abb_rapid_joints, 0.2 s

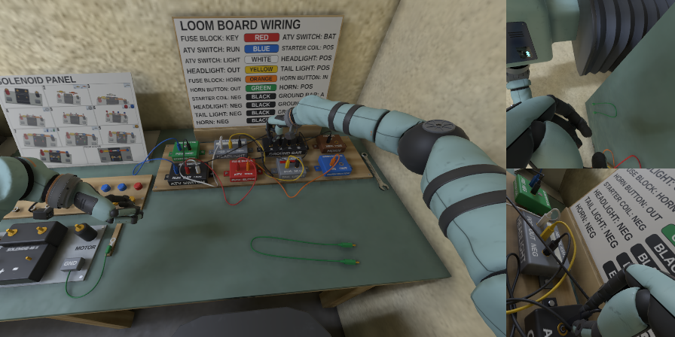R joints 83 39 -87 54 120 -34 -12, 682 -124 78, 11 10 -99, 76 64 15, 1, tips 12 28 104, 13 47 105, 5 38 53. L joints 17 68 -10 115 147 -85 -95, 382 227 145, 47 -53 -70, 70 71 -7, 13, tips 15 -21 91, 15 -57 91, 5 -37 62. Torso joints 279. Base. Head -5 43. Camera 121 -6 546, 66 -6 -75, -9 -100 1
T_ROB_R: MoveAbsJ [82.8,39.2,-86.6,53.6,120.4,-33.9,-11.5], vmax, fine, tool0;
T_ROB_R: g_MoveTo 1.4;
T_ROB_R: Set_thumb [12.0,28.2,104.1];
T_ROB_R: Set_index [13.4,46.8,105.5];
T_ROB_R: Set_middle [5.2,37.6,52.7];
T_ROB_L: MoveAbsJ [17.4,67.6,-10.0,115.2,147.2,-85.1,-95.1], vmax, fine, tool0;
T_ROB_L: g_MoveTo 12.7;
T_ROB_L: Set_thumb [14.8,-21.5,90.6];
T_ROB_L: Set_index [14.5,-56.9,91.4];
T_ROB_L: Set_middle [5.3,-36.6,62.1];
Set_torso [279.4];
Set_base [0.0,0.0,0.0];
Set_head [-4.9,43.0];

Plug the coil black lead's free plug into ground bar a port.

T_ROB_R: MoveAbsJ [82.1,38.6,-86.1,52.7,120.5,-33.9,-12.3], vmax, fine, tool0;
T_ROB_R: g_MoveTo 0.1;
T_ROB_R: Set_thumb [14.3,40.4,100.5];
T_ROB_R: Set_index [16.1,34.7,100.6];
T_ROB_R: Set_middle [5.1,37.6,52.5];
T_ROB_L: MoveAbsJ [17.5,67.6,-10.0,115.1,147.2,-85.1,-95.1], vmax, fine, tool0;
T_ROB_L: g_MoveTo 13.2;
T_ROB_L: Set_thumb [14.8,-21.2,90.5];
T_ROB_L: Set_index [14.7,-57.2,91.5];
T_ROB_L: Set_middle [5.3,-36.6,62.0];
Set_base [0.0,0.1,0.0];
